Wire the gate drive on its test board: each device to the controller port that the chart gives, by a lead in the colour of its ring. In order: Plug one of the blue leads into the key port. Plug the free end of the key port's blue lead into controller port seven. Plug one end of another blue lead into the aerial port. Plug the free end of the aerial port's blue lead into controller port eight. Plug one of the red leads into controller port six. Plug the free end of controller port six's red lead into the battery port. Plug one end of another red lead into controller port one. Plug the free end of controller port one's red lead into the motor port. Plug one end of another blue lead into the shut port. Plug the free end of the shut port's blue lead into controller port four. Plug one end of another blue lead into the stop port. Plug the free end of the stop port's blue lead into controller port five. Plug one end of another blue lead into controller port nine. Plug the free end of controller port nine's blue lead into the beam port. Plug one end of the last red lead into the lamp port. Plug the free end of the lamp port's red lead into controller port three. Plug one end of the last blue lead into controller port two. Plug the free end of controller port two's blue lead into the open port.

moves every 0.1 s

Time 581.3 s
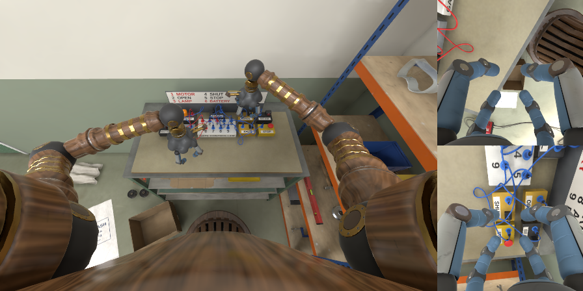C560 R540673406504599510570489570059t500461679i539500679m500539679r461500679e610621326 L459673336501600501596500471058t500539679i538500679m500461679r462500679e361619302 E500560

L490500481
hold
hold
L501500499
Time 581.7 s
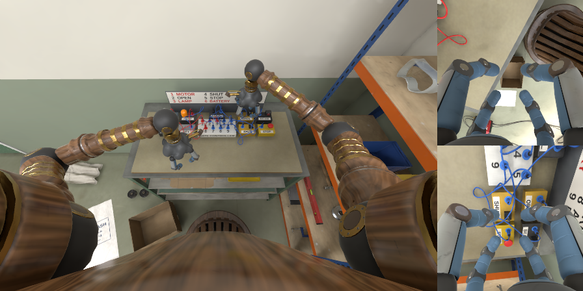C560 R540674406504599510570490570059t500461679i539500679m500539679r461500679e610621326 L456674331500600500596500471058t500539679i538500679m500461679r462500679e359619298 E500560

hold
hold
hold
hold
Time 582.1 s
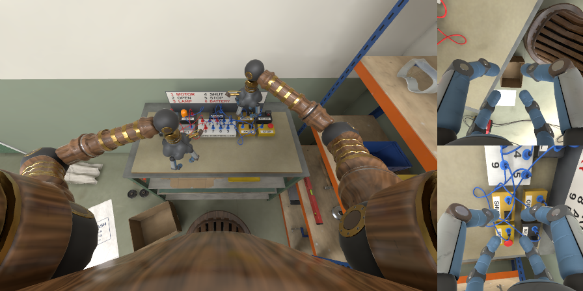C560 R540674406504599510570489570059t500461679i539500679m500539679r461500679e610621326 L456674331500600500596500471058t500539679i538500679m500461679r462500679e359619299 E500560

hold
hold
hold
hold
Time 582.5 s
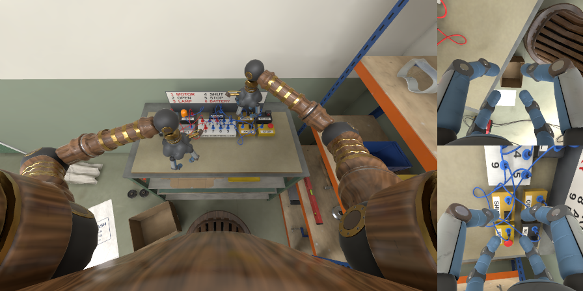C560 R540674406504599510570490570059t500461679i539500679m500539679r461500679e610621326 L456674331500600500596500471058t500539679i538500679m500461679r462500679e359619298 E500560

hold
hold
hold
hold
